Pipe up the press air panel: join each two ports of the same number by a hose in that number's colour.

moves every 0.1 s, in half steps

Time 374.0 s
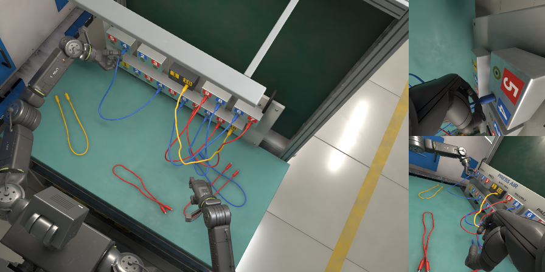C567 R541861338477597511486486598014t514521590i514557592m505537562r492534555l482533550e562841239 L476857465599497511497400502000t515469589i516456591m506463553r491464547l482465543e395853398

L495500496
hold
hold
hold
hold
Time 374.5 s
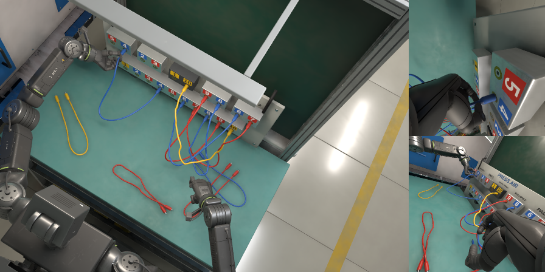C567 R541861338477597510486486598014t514521590i514557592m505537562r492534555l482533550e561841239 L475858465599497511497400502000t515469590i516456591m506463553r491464547l482465543e394854398

R500506497500502500500 Li505520485
R501514496500506500500 Lt502485491i503513490m500500502r500500501l500500501
R502524491502508501500 Lt500499498i500499498m500501506r500502506l501501504
R505532488500510503500 Lt500508501i499488501m500501507r500502505l501502505
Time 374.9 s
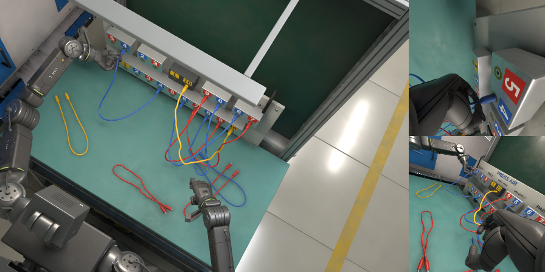C567 R542864337477597512489486598014t514521590i514557592m505537562r492534555l482533550e561840237 L475857465599497511497400502000t514470589i516455590m506463557r492465550l482466545e394854398

R507540485500512503500 Lt499510502i498486501m500500504r500502507l500501506
R507548482499514504500 L494500498t500511501i498487501m500500502r500500505
R508556481500518506500 L475500495t500505500i499495500m499500503r500500505
R510560479500520506500 L452498486t500501500l500500501
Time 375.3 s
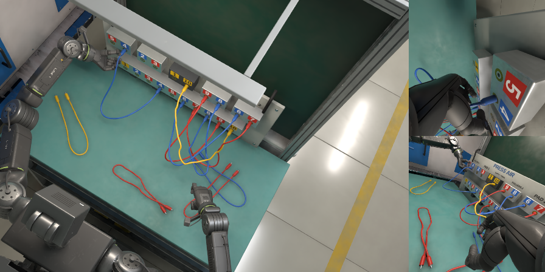C567 R543872335475596513499486599014t514521590i514557592m505537562r492534555l482533550e558835232 L474858465599497511497400502015t514480590i514441591m505464561r492466556l482467550e393854398

R511564478500520506500 L424494460t500499500i500501500m500500502r500500503
R509564476500520506500e486486483 L403488429r500500501
R508564478500520506500e489490485 L391484400r500500499e348510451
R508564478502520504500e492492488 L389482380497502500500r500500498
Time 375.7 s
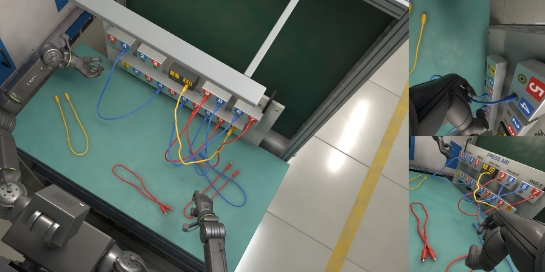C567 R545884332473595517511486598014t514521590i514557592m505537562r492534555l482533550e555832228 L457856454599497512497400502014t514479590i514442591m505464562r492466557l482467550e374857393

R511564478500520503500 L401482367486500501500
R511566478499520504500 L420488356469498503500
R511566478499520504500 L449496352447494507500
R510564479500520506500 L478504359427490509500
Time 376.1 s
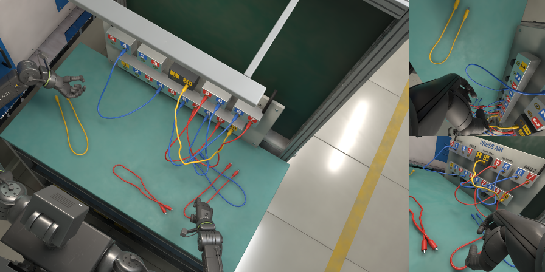C567 R547895328473594520523486596014t514521590i514557592m505537562r492534555l482533550e554831227 L445854430599502515499402522013t514479590i514442591m505464562r492466556l482467550e350852380

R510562482500520506500 L503510369414488512500
R507562485500518506500 L520512381412486512500
R506560487499518504500 L527514390412486512500
R503558490499518504500 L531514392412486512500
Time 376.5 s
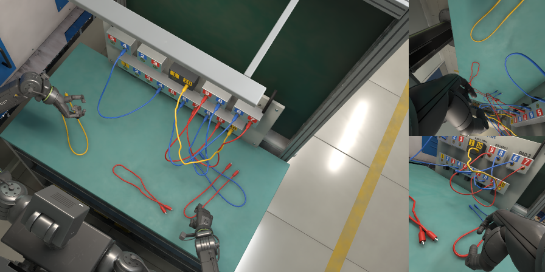C567 R548906326472593523534487593014t514521590i514557592m505537562r492534555l482533550e555833228 L448857410596518519500425567013t514479590i514442591m505464562r492466556l482467550e347850377

R501554493500516503500 L531514392410486511500
R501552496500516503500 L531514395410486511500
R500546497500514503500 L531514395410486511500
R500540497500512503500 L531512401413486510500
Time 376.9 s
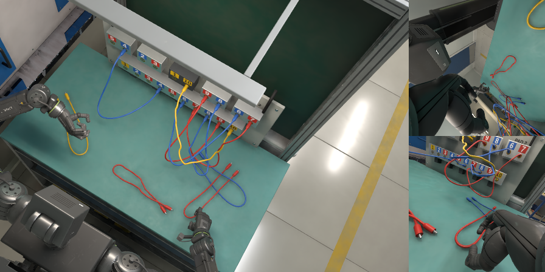C567 R548915325472592526543488590014t514521590i514557592m505537562r492534555l482533550e556839229 L453860392593533515496469595013t514479590i514442591m505464562r492466556l482467550e347851378

R498530499500510503500 L525510414427488509500
R498522499 L519508435444490508500
R498512499 L509504461466494503500
hold
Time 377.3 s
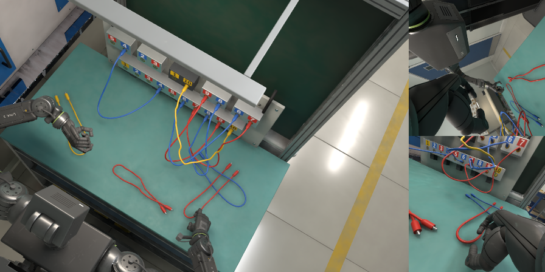C567 R548919325472592527546488588014t514521590i514557592m505537562r492534555l482533550e557841230 L456862382591541508491499600013t514479590i514442591m505464562r492466556l482467550e347853377

hold
hold
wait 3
L498502499
hold
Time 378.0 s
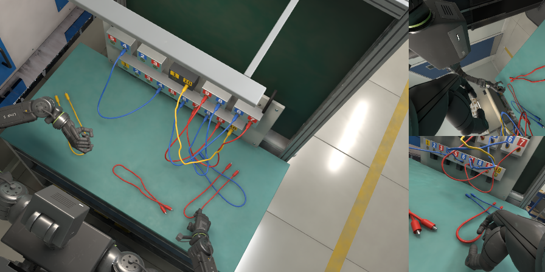C567 R548919325472592527546488588014t514521590i514557592m505537562r492534555l482533550e557841230 L456862381591541508491500600013t514479590i514442591m505464562r492466556l482467550e347853377

hold
hold
R491510508
R483520517
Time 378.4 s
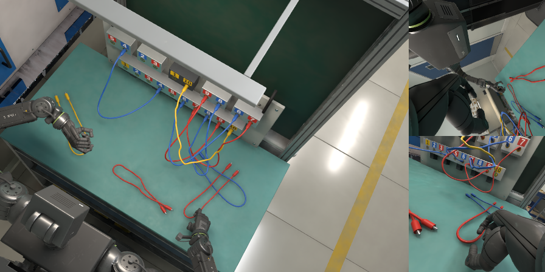C567 R548919326472592527546488588014t514521590i514557592m505537562r492534555l482533550e557842230 L456862381591541508491500600013t514479590i514442591m505464562r492466556l482467550e347853377

R479530524
R480534520
R487534512
R493530505
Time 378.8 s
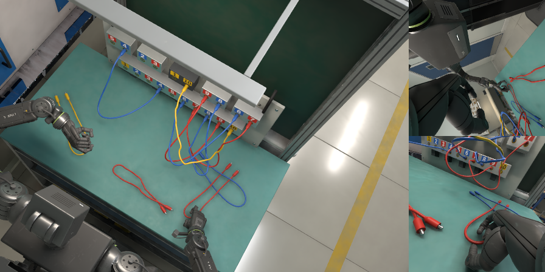C567 R545925329472592527546488588014t514521590i514557592m505537562r492534555l482533550e560846235 L456862382591541508491500600013t514479590i514442591m505464562r492466556l482467550e347853377

R497518500
hold
hold
Rt499498503
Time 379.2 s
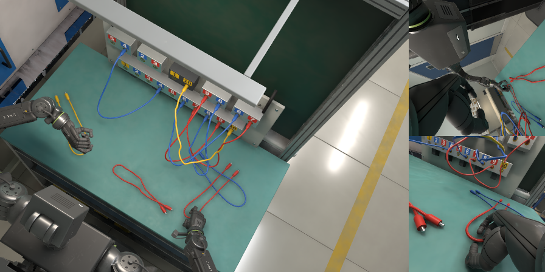C567 R545926329472592527546488588012t515522588i514557592m505537562r492534555l482533550e560847237 L456862381591541508491500600013t514479590i514442591m505464562r492466556l482467550e347853377

hold
Rt499500503i500497500
Rt500503502i501495500
Ri501495500
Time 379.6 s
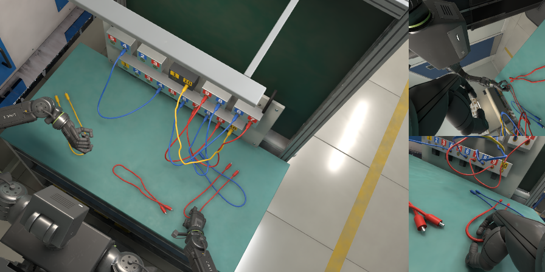C567 R545926329472592527546488588009t515524589i515554592m505537562r492534555l482533550e560847236 L456862381591541508491500600013t514479590i514442591m505464562r492466556l482467550e347853377

R499506502i501495500
Rt499502502i500495500
Ri500495500
Rt499501502i500495500
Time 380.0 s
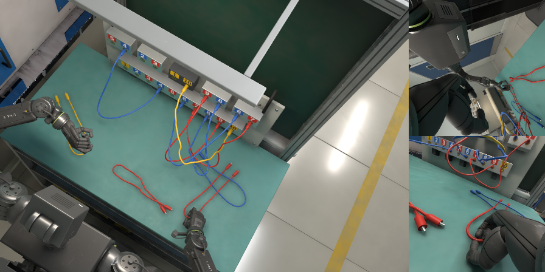C567 R545926329472592527546488588003t516527589i515548592m506537562r492534555l482533550e560847237 L456862381591541508491500600013t514479590i514442591m505464562r492466556l482467550e347853377

Rt499502502i501495500
Ri501495499
Rt499502501i501495499
Rt499503501i501495498
hold
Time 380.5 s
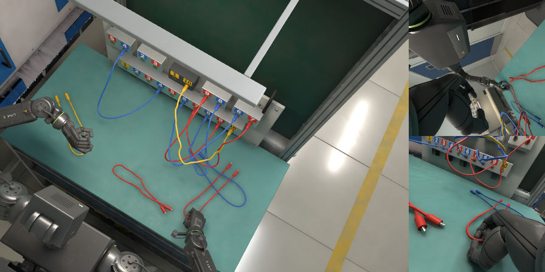C567 R545926329472592527546488588000t516530589i516544592m506537562r492534555l482533550e560847237 L456862381591541508491500600013t514479590i514442591m505464562r492466556l482467550e347853377

Rt499501500i500497498
Rt499507497i501491494m500500498r500500498l500500499
Rt500512494i502486490m500500497l500500498
Rt501514493i503485489r500500497
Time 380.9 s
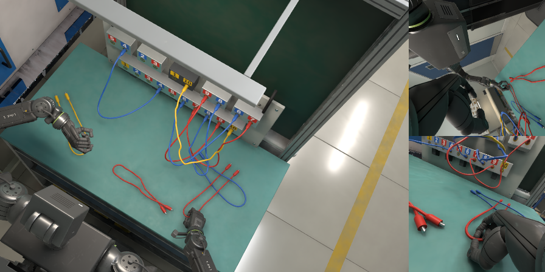C567 R545926330472592527546488588000t516530589i517544592m506537561r492534554l482533549e560847237 L456862381591541508491500600013t514479590i514442591m505464562r492466556l482467550e347853377

Rm500500497l501500498
Rm500500497r500500498l501501498
Rr500500498
Rm500500497r500500498l500500498
Rr500500498l500500498
Rm500500498r500500498
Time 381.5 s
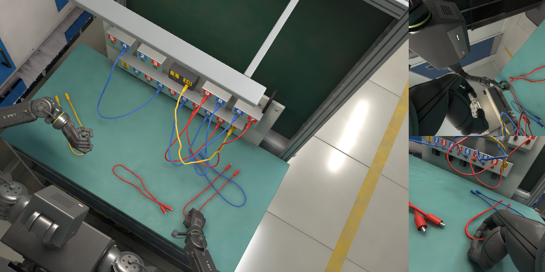C567 R545927330472592527546488588000t516530589i516544592m506537555r492534550l482533545e560847237 L456862381591541508491500600013t514479590i514442591m505464562r492466556l482467550e347853377

Rm500500498r500501498l500501498
hold
R501500498m500501498
R501484498r500501499l500501499
R501462498503498500500
